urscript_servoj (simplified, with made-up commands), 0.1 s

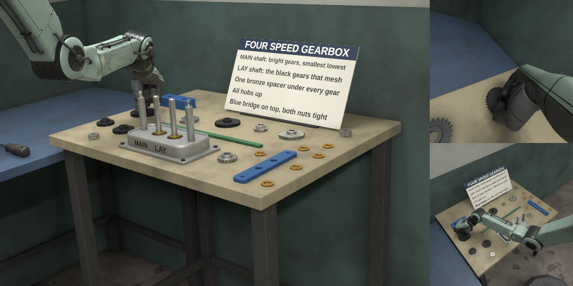R joints -21 28 63 14 -56 -13, 691 303 7, -6 11 -99, 86 52 0, 8, tips 23 37 128, 23 76 131, 8 53 77, -13 50 69. Torso joints 690. Base. Camera -426 -1104 494, 67 67 -32, 69 -72 -6
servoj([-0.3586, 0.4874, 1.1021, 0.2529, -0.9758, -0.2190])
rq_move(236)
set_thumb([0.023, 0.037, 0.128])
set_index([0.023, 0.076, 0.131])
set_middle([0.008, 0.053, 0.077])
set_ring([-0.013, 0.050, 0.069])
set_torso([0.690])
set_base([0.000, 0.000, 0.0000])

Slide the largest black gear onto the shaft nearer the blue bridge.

servoj([-0.3551, 0.4787, 1.1570, 0.2484, -1.0195, -0.2093])
rq_move(255)
set_thumb([0.024, 0.050, 0.122])
set_index([0.026, 0.061, 0.123])
set_middle([0.008, 0.054, 0.076])
set_ring([-0.013, 0.050, 0.068])
set_base([0.000, 0.000, -0.0001])
